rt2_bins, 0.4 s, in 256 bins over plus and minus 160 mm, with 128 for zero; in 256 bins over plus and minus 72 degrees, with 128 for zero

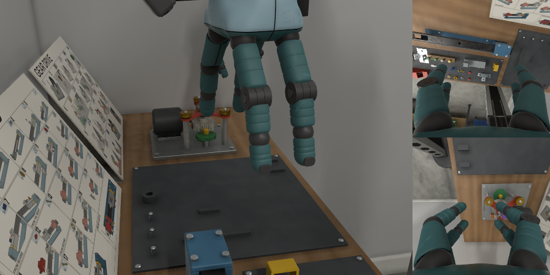R 270 -408 1060, 0 0 -100, 99 -14 0, 49, tips 19 -33 131, 19 33 131, -19 33 131, -19 -33 131. L 489 163 1156, 0 0 -100, 0 -100 0, 112, tips 19 66 131, 19 -66 131, -19 -66 131, -19 66 131. Base. Camera 627 473 1286, -28 -88 -39, -95 31 -2

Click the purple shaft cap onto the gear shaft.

1 128 128 128 128 128 128 142 128 128 128 128 128 128 128 128 128 128 128 128 128 128 128 128 128 128 0 128 128 128 128 128 128 128 128 128 128 128 128 128 128 128
